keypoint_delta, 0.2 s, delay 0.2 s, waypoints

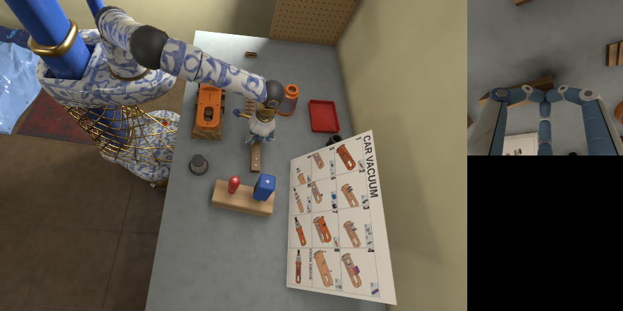R 151 767 446, 0 100 0, 76 0 65, 4, tips 0 -10 132, 9 5 131, -8 5 132. Base. Camera 1582, 8 90 44, 100 -8 0

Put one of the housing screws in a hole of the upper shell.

R498470505503500504496500498t500505497i494496496m506496496 B500500500
